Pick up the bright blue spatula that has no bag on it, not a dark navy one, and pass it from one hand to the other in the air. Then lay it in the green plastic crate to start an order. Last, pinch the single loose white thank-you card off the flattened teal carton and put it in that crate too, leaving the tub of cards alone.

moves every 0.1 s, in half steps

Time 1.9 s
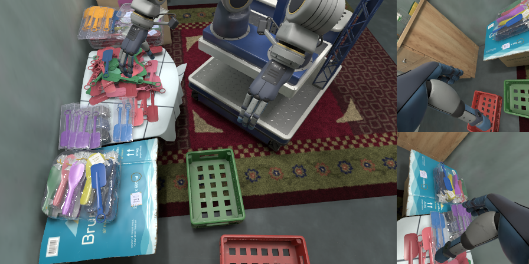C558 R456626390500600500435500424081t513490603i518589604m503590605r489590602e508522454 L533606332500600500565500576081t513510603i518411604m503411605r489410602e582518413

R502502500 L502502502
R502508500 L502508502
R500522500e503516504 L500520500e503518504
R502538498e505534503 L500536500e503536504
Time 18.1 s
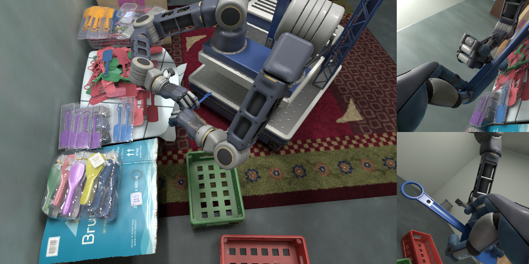C558 R497651365557571459554430454029t512511591i513568591m505537562r492534555e448653473 L484648352444572541548569445000t513467605i519458606m503457603r490458602e555571355

R482478513e490460514
R474470517e491462520
R471468517502502500500 Le510498498
R482480511 Le528502487
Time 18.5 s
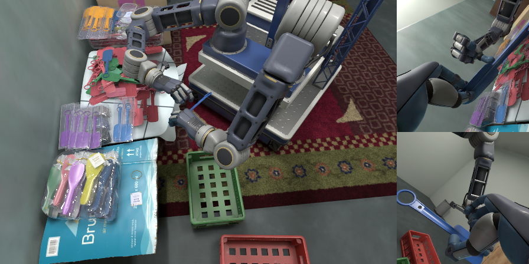C558 R492646368557571459554430453029t512511591i513568591m505537562r492534555e446646477 L484648352444572541548569445000t513467605i519458606m503457603r490458602e555571354

R495494505500502500500 Le545508476
Le552512473
Le552514473
Le552518473
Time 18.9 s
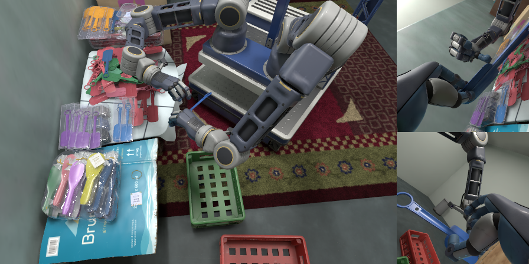C558 R490644369557571458553430452029t512511591i513568591m505537562r492534555e446645478 L484648352444572541548568445000t513467605i519458606m503457603r490458602e566575348

Li497515493e552524473
Le552528473
Le550532473
Le548536475
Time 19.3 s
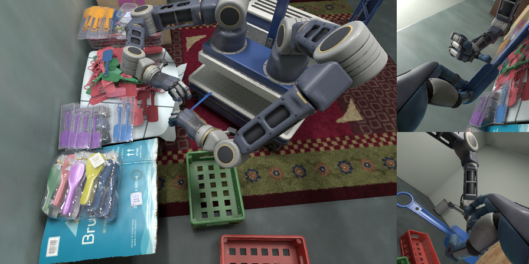C558 R490644369557571458553430452029t512511591i513568591m505537562r492534555e447645478 L484648352444572541548568445000t513467605i519458606m503457603r490458602e577581342

L500502502e545540478
Le543542478
Le541542481
Le537548481
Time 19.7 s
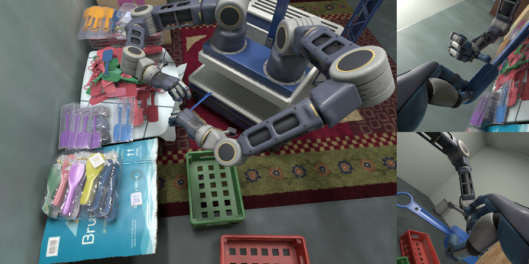C558 R490644369557571458553430452029t512511591i513568591m505537562r492534555e447645478 L484648352444572541548568445000t513467605i519458606m503457603r490458602e587591337

Le534548484
Le530548487
Le529548489
Le525550490
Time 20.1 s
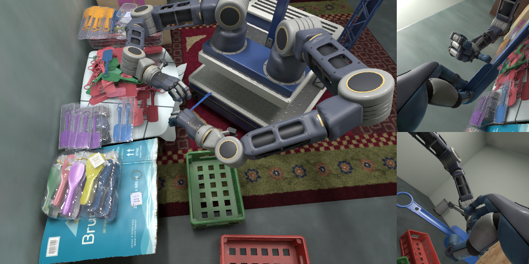C558 R490644369557571458553430452029t512511591i513568591m505537562r492534555e447645478 L484648352444572541548568445000t513467605i519458606m503457603r490458602e594603333

Le523550492
Le517552493
Le517552495
Le511552496
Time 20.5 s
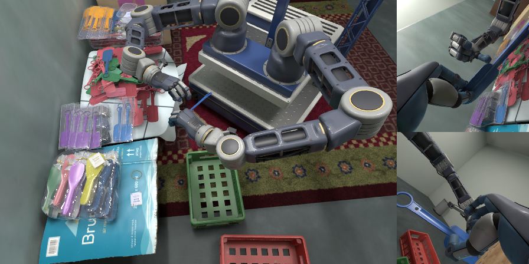C558 R490644369557571458553430452029t512511591i513568591m505537562r492534555e447645478 L484648352444572541548568445000t513467605i519458606m503457603r490458602e598616331

L500500500e512556498
Li497516493m500502500r501504498e508554499
Re498496500 Le504552501
Le500552502
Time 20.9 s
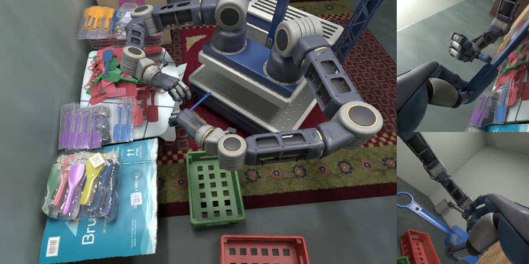C558 R490644369557571458553430452029t512511591i513568591m505537562r492534555e446646478 L484648352444572541548569445000t513467605i518458606m503457604r490458602e600629331

Le499556504
R500502500 L502502502e495552505
R491502495504508499500 L508506497499496494500e505520503
R480500489508518499500 L513512492498492486500e514478500
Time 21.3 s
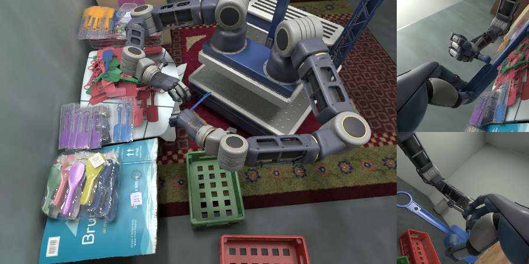C558 R489644368556571458552430450029t512511591i513568591m505537562r492534555e446645478 L485648351445573540550567446000t513467605i517458605m503457604r490458602e601639332

R477506484512526498500 L518516487498488478500e522450498
R482512477514530498500 L522520484497484472500e526434499
R483516473514532498500 L523522482495482470500e522428500
R481516473514532498500 L524522484495482470500
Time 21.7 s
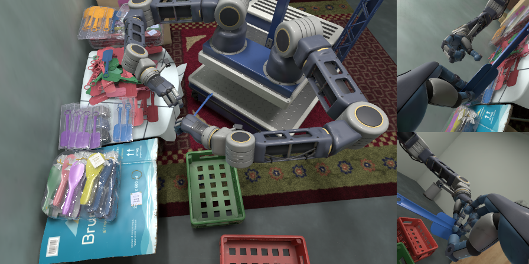C558 R485646363548575454538435434029t512511591i513568591m505537562r492534555e445636481 L490653347456584532568555451000t513467605i517458605m503457604r490458602e605627332

R481516473514532498500 L523522482495482470500
R481518473512532498500 L524522484495484470500
R481516473514532498500 L524522484494484468500
R483516471514532498500 L521522482494482468500
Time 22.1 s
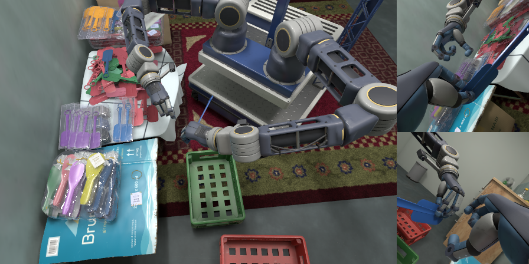C558 R480650357538579452518443420029t512511591i513568591m505537562r492534555e445619479 L495658343473593524584535459000t513467605i517458606m503457604r490458602e607611334

R483516471514530498500 L521522482495482470500
R481516473514530498500 L523522482495482470500
R481516473514532498500 L523522482495482470500
R483516471514532500500 L521524482497482470500
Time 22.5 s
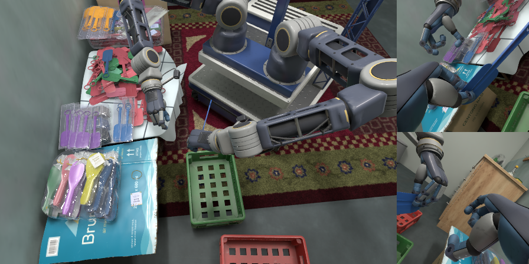C558 R475653350529583453497452413029t512511591i513568591m505537562r492534555e448597468 L501663339492598518595513471000t513467605i517458606m503457604r490458602e603596337

R481516471514532500500 L521524482497484470500
R481516471514532498500 L523524480495484470500
R481516471514532498500 L523524482495482470500
R481516471514532500500 L521524482495482470500
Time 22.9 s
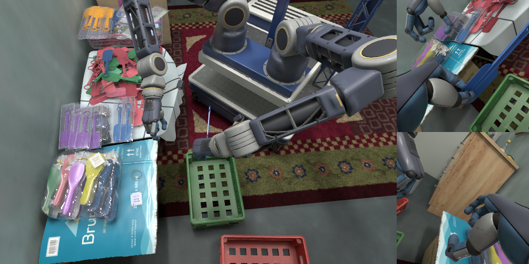C558 R471657344519588456475461411029t512511591i513568591m505537562r492534555e457579452 L506669334512598516598490484000t513467605i517458606m503457604r490458602e595585340

R481516471514532500500 L521524482495482470500
R481516471516532497500 L523524480494482468500
R481516471516532497500 L523526480494484468500
R483516471514532500500 L521528482495484470500i499515493m501503498r500502499
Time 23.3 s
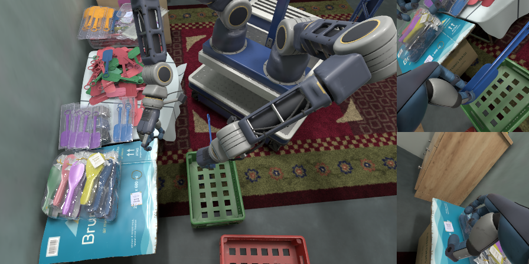C558 R466661337511592463453472416029t512511591i513568591m505537562r492534555e470569434 L512674330533593516594467498000t513467605i517458606m503457604r490458602e584578344

R483516471514532500500 L521540482495484472500e458498503
R481516471514532498500 L521554480496484474500
R481518471514532498500 L521572482496486476500
R481518473516532499500 L520584484496488478500m500502499
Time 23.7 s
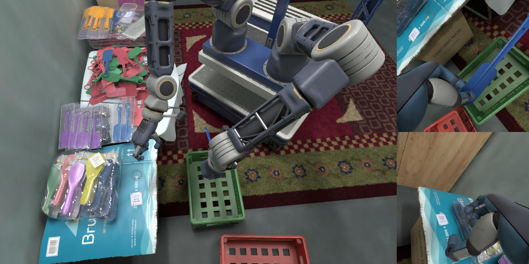C558 R461665331505596471433482428029t512511591i513568591m505537562r492534555e484566418 L517685326549585518585449510000t512466604i516457606m504457604r490459602e573581343

R481516473516530499500 L519590482497490480500
R481516473514528498500 L520588484497490482500
R485518482512524498500 L516572489496492487500
R490516490508518499500 L511550492496494490500
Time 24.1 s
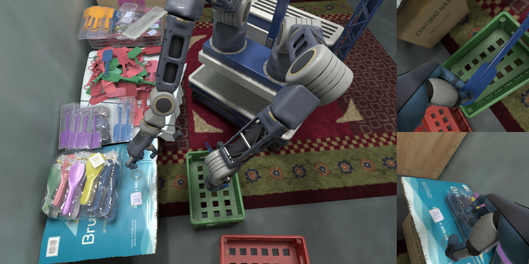C558 R457668326502598481419490442029t512511591i513568591m505537562r492534555e504568401 L522703322558579520577438517000t512466604i516457606m504457604r490459602e563592339

R492506491504512501500 L507536493499496492500
R489518496506512499500 L507534495499496494500
R487524498506514497500 L505534495499496494500
R494500487502512502500e621584438 L507536495499496492500
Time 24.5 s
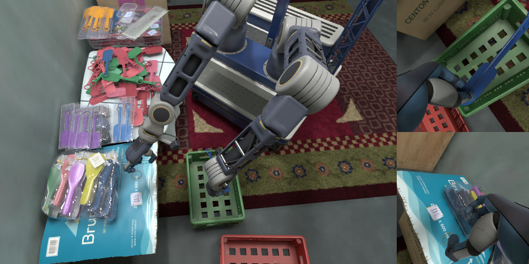C558 R455672324502599485414494449029t512511591i513568591m505537562r492534555e524579387 L523711321562575522573434520000t512466604i516457606m504457604r490459602e559598338

R490494477505514503500e602596448 L509556492496496490500
R487512472509520503500 L510582490498494490500e476566490
R480534477512524500500 L509592492499496492500e482572491
R478544479510524498500 L506590497e483574493
